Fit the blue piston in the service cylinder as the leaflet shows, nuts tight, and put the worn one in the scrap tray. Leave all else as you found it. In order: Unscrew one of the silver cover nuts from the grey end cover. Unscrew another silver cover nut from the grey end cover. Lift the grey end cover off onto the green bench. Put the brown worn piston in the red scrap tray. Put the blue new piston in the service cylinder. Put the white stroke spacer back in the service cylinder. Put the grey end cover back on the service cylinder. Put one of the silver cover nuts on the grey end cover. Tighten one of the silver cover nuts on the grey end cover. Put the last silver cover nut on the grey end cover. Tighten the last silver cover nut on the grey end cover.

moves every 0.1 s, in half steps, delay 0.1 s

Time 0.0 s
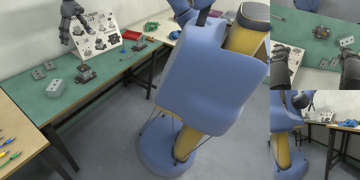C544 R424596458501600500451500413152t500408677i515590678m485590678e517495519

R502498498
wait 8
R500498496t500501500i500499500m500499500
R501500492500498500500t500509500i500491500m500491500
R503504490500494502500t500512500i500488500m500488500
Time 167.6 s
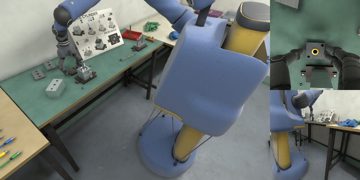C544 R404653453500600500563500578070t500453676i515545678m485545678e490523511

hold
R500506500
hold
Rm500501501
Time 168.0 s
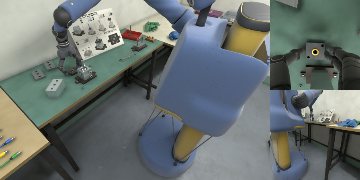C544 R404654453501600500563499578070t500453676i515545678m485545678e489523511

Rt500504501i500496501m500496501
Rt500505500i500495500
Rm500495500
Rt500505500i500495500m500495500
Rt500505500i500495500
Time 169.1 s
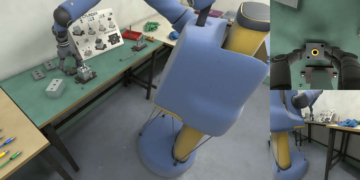C544 R404654453501600500563499578060t500459677i515540678m485543678e489523510

Rt500516496i500488498m500487498
R502504498
R502496498t500515496i500485497m500489498
R502482498
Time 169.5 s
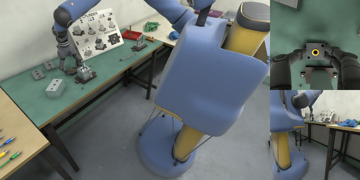C544 R404654453500600501563499578055t500462676i515539678m485540678e489523510

R502462498
R502446498
R506430495
R508420495
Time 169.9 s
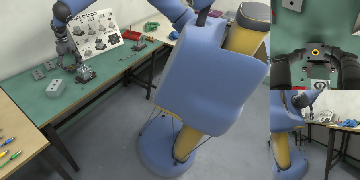C544 R404645453500600500563500578055t500462676i515539678m485540678e492519511

R513410493
R523406487
R540412478500498498500
R557426470
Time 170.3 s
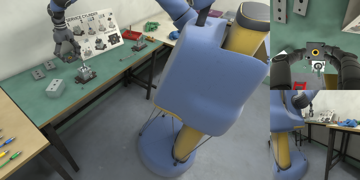C544 R408626451499600500563500578055t500462676i515539678m485540678e499509510

R565454467
R567482465500498500500e523478510
R559496467
R549500473
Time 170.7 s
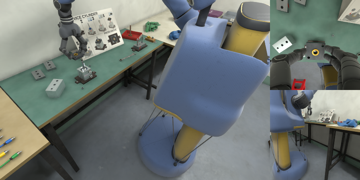C544 R422618444499600500562500579055t500462676i515539678m485540678e507500511

R536506480
R523508487
R509504493
R504500496500500498500
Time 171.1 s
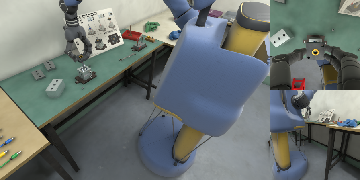C544 R429619440499600500562500579055t500462676i515539678m485540678e509500513

R502498498
hold
R500500498
R500506498500502500500
R498514498
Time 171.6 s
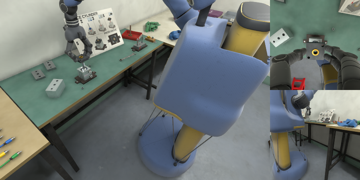C544 R429619440500600500562500579055t500462676i515539678m485540678e509500513

R498524500
R500532498
R502534498
R502530498
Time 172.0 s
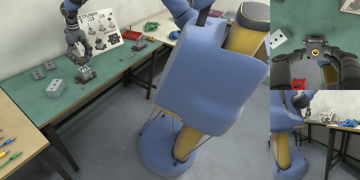C544 R428625441500600500562500578055t500462676i515539678m485540678e506503514

R502524498
R502518498
R502514498
R502512498
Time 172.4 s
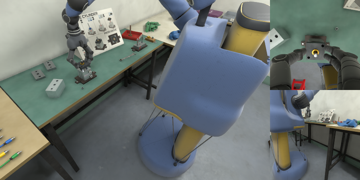C544 R428630440500600500562500578055t500462676i515539678m485540677e503506515

R502512498
hold
hold
R502504498
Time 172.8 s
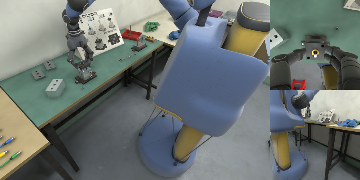C544 R428631440500600500562500578055t500462676i515539677m485540677e503506515

R502496498
R502492498
R502486498
hold
hold
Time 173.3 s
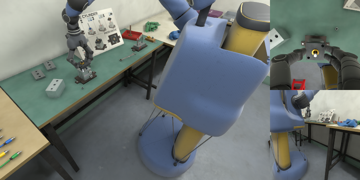C544 R428630441500600500562500578055t500462676i515539678m485540677e504506515

hold
hold
R502502498500502500500
R504508498
R502512498
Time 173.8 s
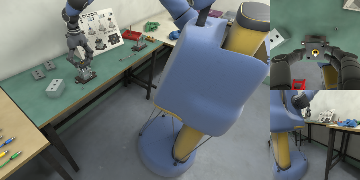C544 R429630440500600500563500578055t500462676i515539678m485540677e504506515

R500512498
R502508498
R502504498
hold
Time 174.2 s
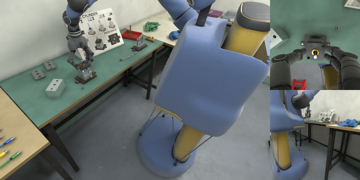C544 R429633440500600500563500578055t500462676i515539678m485540677e503507515

hold
hold
R500506498
R500516498e494508497
R502518498
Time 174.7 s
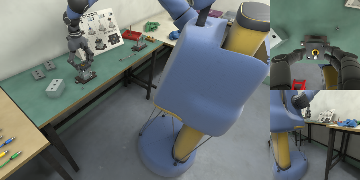C544 R429634440500600500563500578055t500462676i515539678m485540677e502508516

R502512498t500511498i500489498m500492499
R500506500t500504500i500496500m500497500
Rt500499500i500501500m500501500
Rt500498500i500502500m500502500
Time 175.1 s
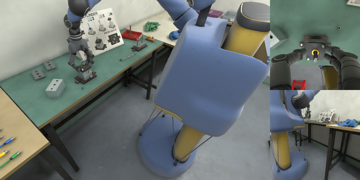C544 R429636440500600500563500578055t500462676i515539678m485540678e502509515

Rt500497500i500503500m500503500
Rt500496500i500504500m500504500
Rt500494500i500505500m500505500
Rm500503500
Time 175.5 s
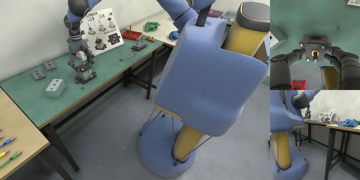C544 R429637441500600500563500578062t500458676i515542678m485543678e501509515

Ri500502500
hold
R502496498
R502494498
R502490498
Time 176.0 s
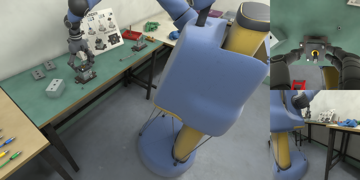C544 R429637441500600500563500578069t500454676i515545678m485546678e501509515

hold
hold
hold
Rt500497501i500503501m500502501
Rt500486504i500513503m500513503
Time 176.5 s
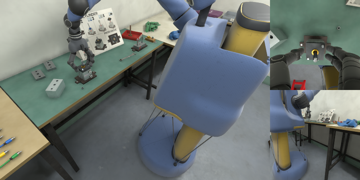C544 R429636441500600500563500578069t500454676i515545678m485546678e502508515

Rt500475504i500526503m500526503
Rt500464501i500538500m500538500
Rt500470498i500528498m500528498
Rt500482497i500520497m500520497
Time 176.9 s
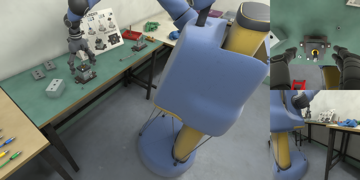C544 R429636441500600500563500578133t500422680i515577681m485577681e502508515

Rt500489497i500509498
hold
Rt500497499
R500494498t500509500i500492500m500491500
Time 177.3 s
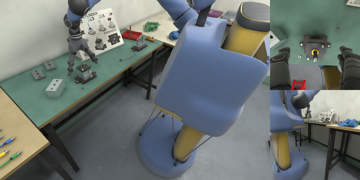C544 R429636440500600500563500578152t500407677i515591678m485591678e502508515

R500488498t500513500i500488500m500488500
R502482498t500511499i500489499m500489499
R502478498t500509499i500490499m500490499
R502470496t500507500i500489500m500489500
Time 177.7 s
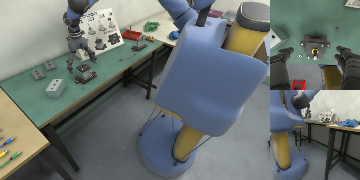C544 R429633441500600500563500578136t500420677i515578678m485578678e503507515

R502464496t500507500i500488500m500488500
R503460490500502500500t500506500i500488500m500488500
R502458484500506500500t500507500i500488500m500488500
R503462472502516500500t500507500i500488500m500488500
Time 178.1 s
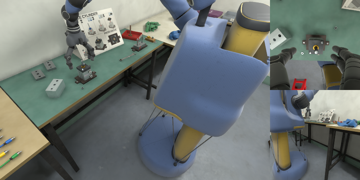C544 R429625439500600499564501577113t500429677i515564678m485564678e505504514

R505476455502528500500t500508500i500488500m500488500
R504494445500536500500t500509500i500488500m500488499
R504510447500540500500t500509500i500488495m500488494
R505518451500542500500t500510500i500488490m500488489
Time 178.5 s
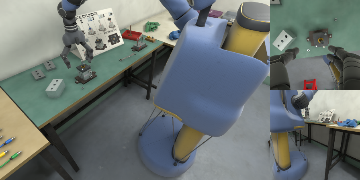C544 R429622430500600500580500561089t500438677i515550678m485549677e504504509

R505520453500542500500t500510500i500487483m500487484e472528481
R505522457500540500500t500509500i500489487m500489488e472528481
R505526457500540500500t500511493i500490492m500490493e470532481
R504526459498534500500t500512488i500490498m500490498e472532483
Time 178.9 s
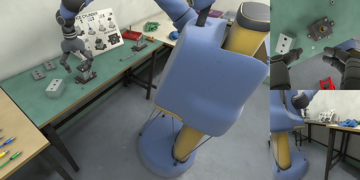C544 R430627420500600501595500532061t500450677i515533661m485533661e498510504

R504526465500526500500t500512484i500488499m500488499
R503522474500520500500t500512488i500494500m500494500
R504520481500512500500t500509493i500495500m500495500
R503518488500506500500t500507498
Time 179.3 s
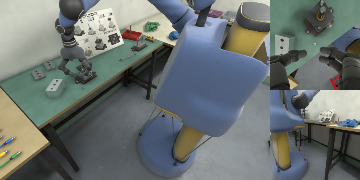C544 R431633413500600500599500513034t500466660i515523660m485522660e492515500

R501514494t500505500
R502510498t500505500
R502508498
R502510498t500504499i500497499m500498499
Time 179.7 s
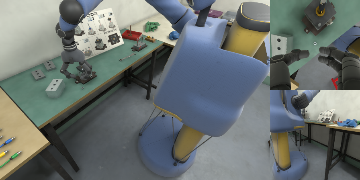C544 R431636412500600500599500512025t500473659i515521660m485520660e490518500

R502514500t500504500i500499500m500499500
R502516500t500503499i500498499m500498499
R502520500t500505497i500496498m500496498
R502524500t500502500i500501500m500501500
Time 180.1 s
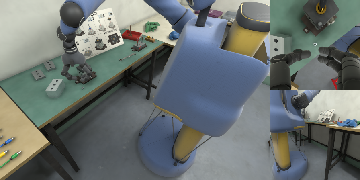C544 R431640412500600500599500512019t500477658i515519660m485519660e489520500

R502528500
R502530500
R502530498
R500528498
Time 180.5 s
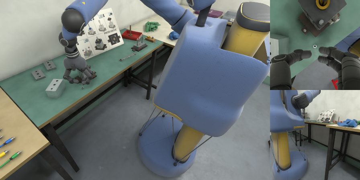C544 R431646412501600500599499512019t500479658i515520660m485520660e487524500

R500526498
R502522500
R502518500
R502512500
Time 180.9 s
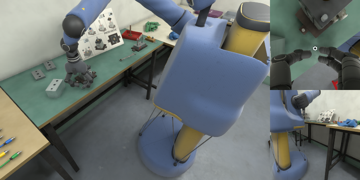C544 R431652412501600500599499512019t500479658i515520660m485520660e485527500

R502510500
R502506500
hold
hold
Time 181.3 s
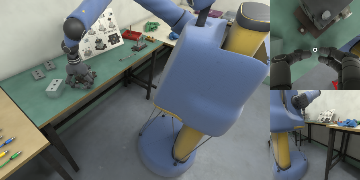C544 R431654412500600500599500512019t500479658i515520660m485520660e484529500

hold
R500502496500520500500e494508503
R497508494500540500500
R498512496500544500500
R498514498500536502500
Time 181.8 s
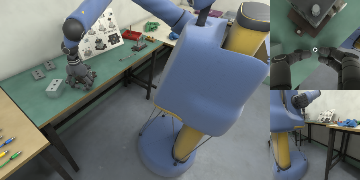C544 R430656412501600500600499493019t500479658i515520660m485520660e482531500

R500514500500522502500
R504512500t500504500i500496500m500496500
R502506498t500505500i500495500
Rm500496501
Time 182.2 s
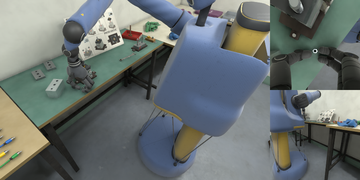C544 R430658412500600500598500479015t500480658i515518659m485518659e481535502

Rt500503501i500496501m500496501
Rt500503501i500496501m500496501
Ri500496501m500496501
Rt500503500i500496500m500496500
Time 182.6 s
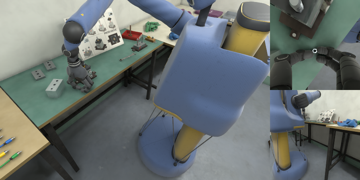C544 R430658412500600500598500479007t500485658i515514660m485514660e480535501

R502506500t500498500i500501500m500495500
Rm500495500
Rt500501500i500499500m500501500
Rt500503499i500498500m500502500
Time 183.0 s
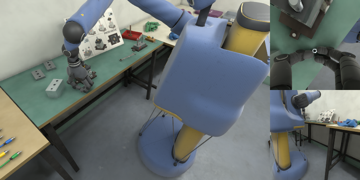C544 R430658412500600500598500479004t500484658i515514659m485509659e480535501

Rt500504499i500497500m500501500
R502504500
R502496500
R502488500m500499500
R502482500
R502478500t500501500
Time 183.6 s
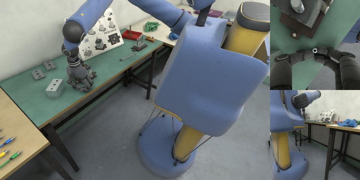C544 R430658412500600500598500479003t500486658i515513660m485509659e481534501

R502474498
R502474498t500502499
R502484498
hold
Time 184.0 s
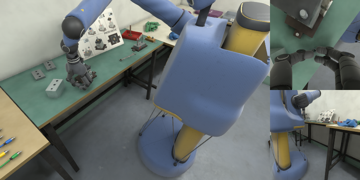C544 R430653412500600500598500479002t500486659i515512660m485509659e482532502

hold
hold
R502498500
R502498502t500503499m500499500
hold
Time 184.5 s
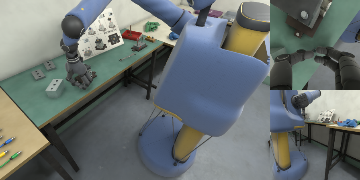C544 R430652412500600500598500479002t500486659i515512660m485509659e482531502

hold
Rt500503498i500498499
Ri500497500m500499500
hold
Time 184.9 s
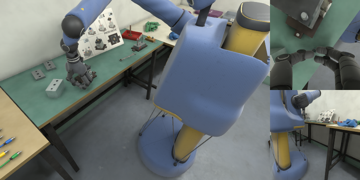C544 R430652412500600500598500479001t500486659i515512659m485508659e482531502

R502502500
R502512500
R502518498t500504498
R500520498e494512499
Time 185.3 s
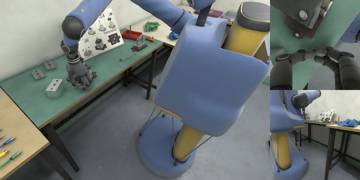C544 R430654412500600500598500479001t500486659i515512660m485507659e482532502

R502516498e496510498
R502512498i500497499e496510500
R502506500t500502499i500499500e496508502
Rt500499500i500499500e498504502
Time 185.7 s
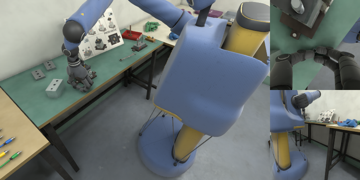C544 R430658412500600500598500479000t500487659i515512660m485507659e481534501

Rt500498500i500501500m500502500
Rt500497500i500503500m500503500
Rt500496500i500504500m500505500
Rt500492501i500508500m500510501
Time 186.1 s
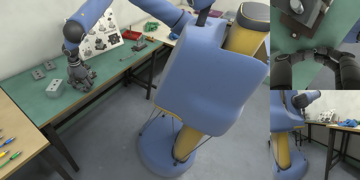C544 R430658412500600500598500479004t500485659i515514660m485509659e481534501

Rm500510501
Rt500494500i500504500
Rt500496499
hold
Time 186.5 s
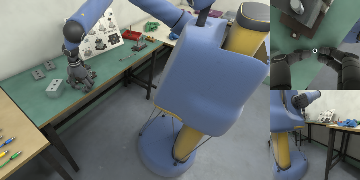C544 R430658412500600500598500479020t500477659i515520660m485519660e481534501

Rt500501500
Rt500502500
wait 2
R502494500m500501500
R502490500
R502486498
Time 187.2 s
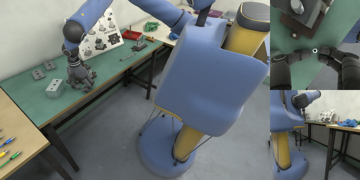C544 R430658412500600500598500479020t500478658i515520660m485520660e481534502

R502484498
R502486500
R502490500
R502494498
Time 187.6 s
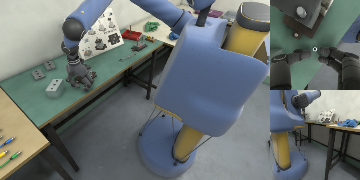C544 R430655412500600500598500479020t500478658i515520660m485520660e482533502

R500496498
hold
hold
R502510500500502500500
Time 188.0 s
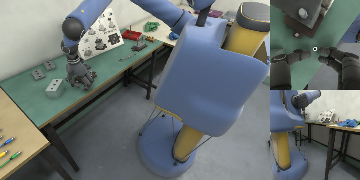C544 R430654412500600500598500479020t500478658i515520660m485520660e482532502

R500520500500506500500
R500522500
R502516500
hold
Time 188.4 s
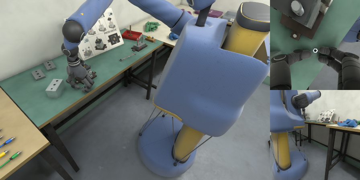C544 R430658412500600500597500477020t500478658i515520660m485520660e481535502

Rt500505501i500496501m500496501
hold
Ri500496501m500496501
R500506500t500503500i500496500m500495500
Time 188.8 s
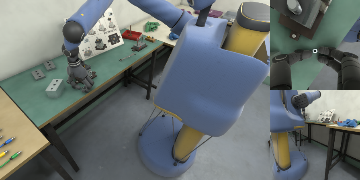C544 R430658412500600500597500477014t500481658i515518660m485518660e481535502

Rt500503500i500495500
Rm500496500
Rt500503501i500496501m500496501
Rt500498501i500501501m500496501
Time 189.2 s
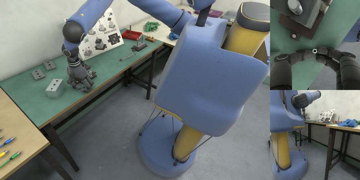C544 R430658412500600500597500477007t500484658i515514659m485513659e481535502

Rm500496500
Rt500500499i500499500m500501500
Rt500502499m500501500
Rt500504499i500497500m500500499
